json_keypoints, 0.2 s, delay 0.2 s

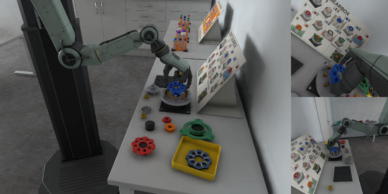R 237 520 106, 0 0 -100, 44 90 0, 53, tips 20 7 149, 20 104 150, 8 54 76, -14 51 67. Base. Camera 1046 167 603, -81 20 -54, 25 97 -2
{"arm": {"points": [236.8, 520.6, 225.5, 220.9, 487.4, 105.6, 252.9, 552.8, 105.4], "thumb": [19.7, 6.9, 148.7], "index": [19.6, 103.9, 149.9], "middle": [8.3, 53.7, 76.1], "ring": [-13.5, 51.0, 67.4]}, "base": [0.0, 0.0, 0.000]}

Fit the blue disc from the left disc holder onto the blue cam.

{"arm": {"points": [234.1, 521.6, 221.3, 225.1, 494.0, 101.3, 249.7, 546.3, 101.3], "thumb": [20.3, 21.7, 148.6], "index": [20.6, 89.3, 149.7], "middle": [8.3, 53.2, 76.3], "ring": [-13.5, 50.9, 67.9]}}
